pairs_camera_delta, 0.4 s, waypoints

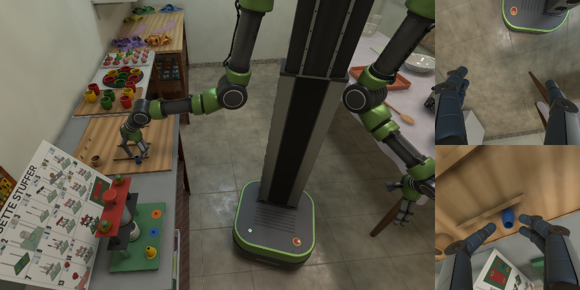R -356 45 1039, -3 82 58, 96 18 -22, 38, tips 0 -28 145, 12 27 147, -12 27 146. L 684 230 916, 2 71 70, 26 -68 68, 126, tips 0 75 145, 12 -74 147, -12 -74 147. Base. Camera 809, -2 -71 -70

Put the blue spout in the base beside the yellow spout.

R: position x=+0 y=+12 z=+12 rotation rx=+0.0 ry=-0.1 rz=+0.1 grip=-1 thumb thumb_x=+0 thumb_y=+0 thumb_z=+0 index index_x=+0 index_y=+0 index_z=+0 middle middle_x=+0 middle_y=+1 middle_z=+0 | L: position x=+0 y=+0 z=+0 | base forward=+0 left=+0 turn_left=+0.0
